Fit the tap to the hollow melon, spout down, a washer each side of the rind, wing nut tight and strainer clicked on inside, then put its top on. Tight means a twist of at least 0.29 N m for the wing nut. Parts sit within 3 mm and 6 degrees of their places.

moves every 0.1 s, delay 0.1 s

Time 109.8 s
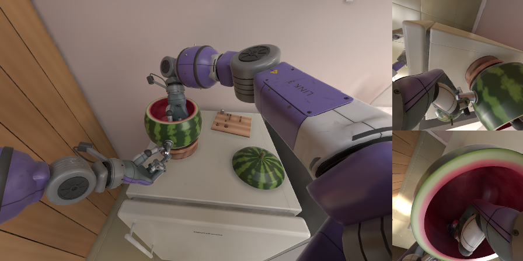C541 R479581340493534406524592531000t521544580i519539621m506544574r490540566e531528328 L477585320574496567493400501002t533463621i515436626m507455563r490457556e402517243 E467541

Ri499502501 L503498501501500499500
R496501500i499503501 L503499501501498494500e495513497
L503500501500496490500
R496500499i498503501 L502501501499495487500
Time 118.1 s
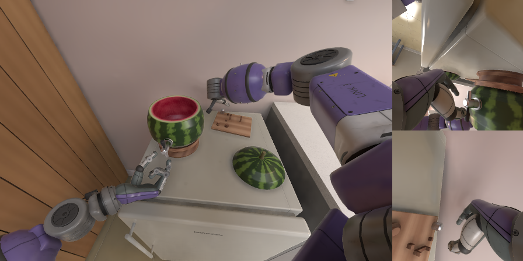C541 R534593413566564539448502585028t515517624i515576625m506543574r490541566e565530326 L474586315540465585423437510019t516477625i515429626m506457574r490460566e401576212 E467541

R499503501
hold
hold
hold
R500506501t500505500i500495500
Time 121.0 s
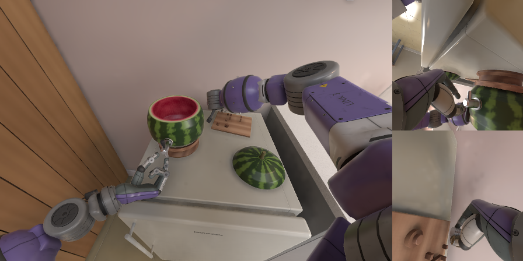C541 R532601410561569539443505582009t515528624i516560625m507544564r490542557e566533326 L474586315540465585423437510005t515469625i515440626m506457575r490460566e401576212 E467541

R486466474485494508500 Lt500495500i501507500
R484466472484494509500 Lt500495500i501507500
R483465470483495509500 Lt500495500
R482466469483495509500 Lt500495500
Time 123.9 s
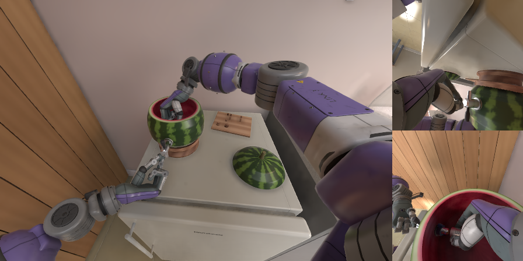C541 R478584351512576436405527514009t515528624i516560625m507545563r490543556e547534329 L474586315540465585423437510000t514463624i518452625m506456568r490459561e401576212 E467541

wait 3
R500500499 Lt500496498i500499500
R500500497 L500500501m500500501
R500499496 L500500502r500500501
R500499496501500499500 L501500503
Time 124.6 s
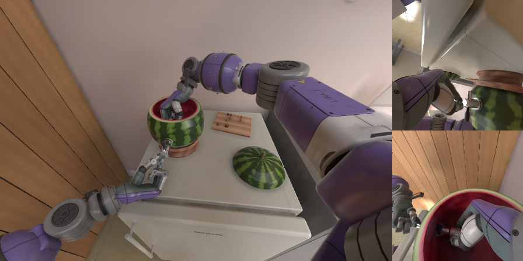C541 R478584350512576436405527514009t515528624i516560625m507545563r490543556e548534329 L474586316540465585423437510000t514463624i518452625m506456569r490459561e401576213 E467541

R500500495 L501499503m500500499r500500499
R499500494 L501500502m500500499r500500499
R499500494 L501500502
R499500495 L501500503
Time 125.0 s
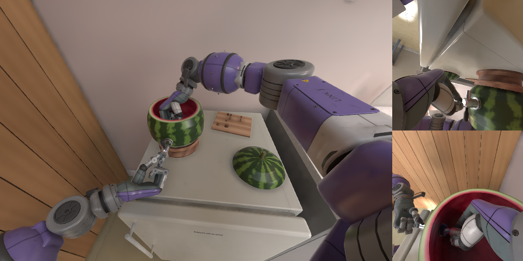C541 R478584348513576436405528514009t515528624i516560625m507545563r490543556e550534329 L474586317540465585423437510000t514463624i518452625m506456568r490459561e401576214 E467541

R500500496 L501500503
L501500503
R500500498
L500500501i501501499
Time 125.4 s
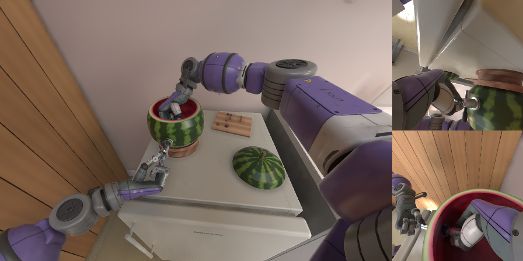C541 R478584347513576436405528514009t515529624i516560625m507545563r490543556e551533329 L475586318540465585423437511000t514463624i518452625m506456568r490459561e402576215 E467541

Li501501499
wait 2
R500501500t501507499i501493498
R500501501t500501500i500500501
Rt500499500i500501500 Li500500499
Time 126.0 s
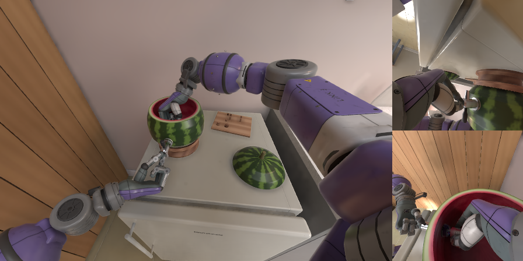C541 R478584347513576436405528514010t515528624i515561626m507545563r490543556e551534329 L475586318540466585423437511000t514463624i518452625m506456568r490459561e402576215 E467541

R500500501t500499500i500501500 Li500500499
Rt500498500i500502499 Li500500499
R500500502501500501500t500497500i500503500 Li500500499
R501500505503499502500i500503500 Lt500497498i500500499
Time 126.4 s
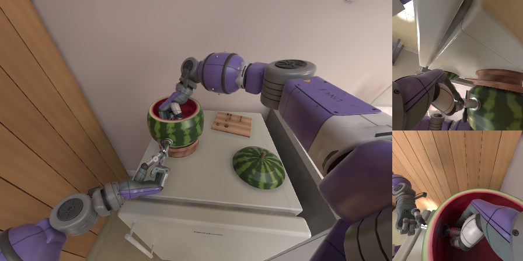C541 R478584347513576436405528514013t515526624i515563626m507545563r490543556e550534329 L475586318540466585423437511000t514463624i518452625m506456568r490459561e402576215 E467541

R503499508505499503500t500499500i499504500m500500502r500499503
R503498510507499504500t500501500m500499507r500499505
R503498510507498505500i500502500m500499508r500499505 Lt500496499
R503499508507498504500m500500505r500499506
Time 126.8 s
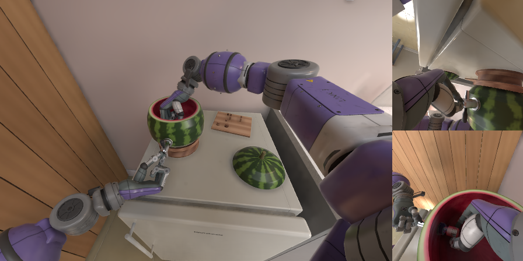C541 R478584351510581443404522515016t515525624i515568626m507544567r490542560e553533329 L475586318540466585423437511000t514463623i518452625m506456568r490459561e402576215 E467541

R503500506505499503500m499501503r500499505
R501499504503500502500m500500502
Rm500500502
Rm500500502r500500501
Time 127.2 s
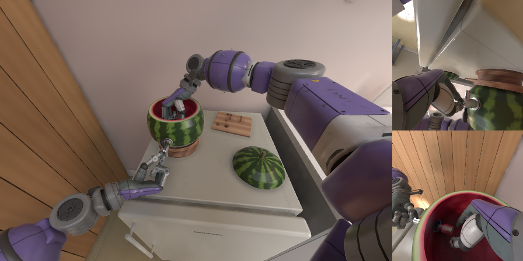C541 R479584353507585448403517515016t515525624i515568626m506544571r490541565e554533329 L475586318540465585423437510000t514463623i518452624m506456568r490459561e402576215 E467541

Rm500500502
Rt500502500i500496499
Rt500504500i500494500
Rt500504500m500500501
Rt500504500i500495500
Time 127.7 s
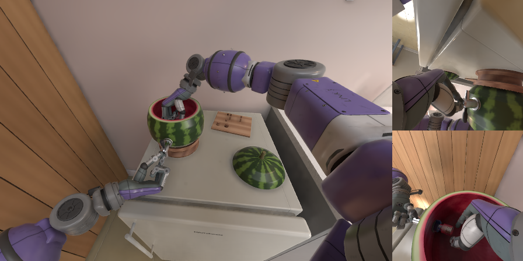C541 R479584353507585448403517515011t515528624i515564626m507544574r490541566e554533329 L475586318540465585423437510000t514463623i518452624m506456568r490459561e402576215 E467541

Rt500504500i501494500
Rt500504500i501494500
Rt500504500i501494500
Rt500504500i501494500
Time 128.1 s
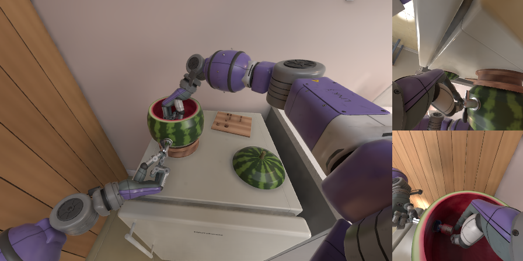C541 R479584353507585448403517515003t515533624i516557626m507544574r490541566e554533329 L475586318540465585423437510000t514463623i518452624m506456568r490459561e402576215 E467541

Rt500504500i501494499
Rt500504500i500496499 Li500499499
Rt500504500
Rt500504500
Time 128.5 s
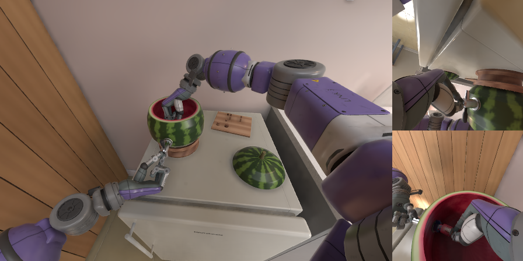C541 R479584353507585448403517515000t515537624i517552626m507544574r490541566e554533329 L475586318540465585423437510000t514463623i518452624m506456568r490459561e402576215 E467541

Rt499504500
Rt500501500 Lt500497499
Rt500506498i501492498m500500499r500500499
Rt502513495i503485495m500500497r500500497
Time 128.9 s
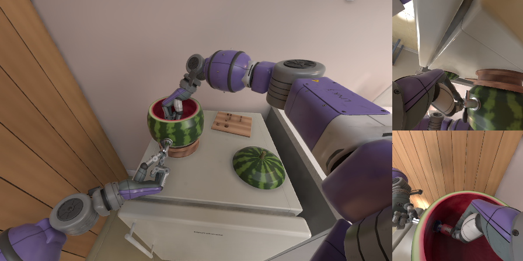C541 R479584353507585448403517515000t515540625i516553626m507544574r490541566e554533329 L475586318540465585423437510000t514463623i518452624m506456568r490459561e402576215 E467541

R500500499t502514495i503485494 L501500502
R500500497501500500500t500504499i500494498m500500497r500500497
R500500495t500503499i499496498m500500497r500500497 L500499503
R500500495t500503499m500500497 L500499504
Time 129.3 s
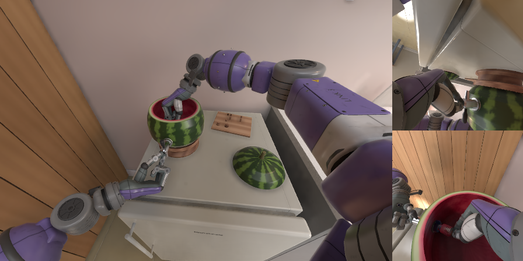C541 R479584353507585449403517515000t515541624i517552626m507544571r490541562e555533328 L475586318540466585423437511000t514464623i518453624m506456568r490459561e402576215 E467541

R499501495m500500497r500501498 L500499506
R499501494t501506498i502491497m500500499 L500499507t501492498i501503498
R499501493t502513495i503484494m500500499 L500499507t501491498
R499501491t503518492i504478491m500500498r500500498 L500498509i501504498
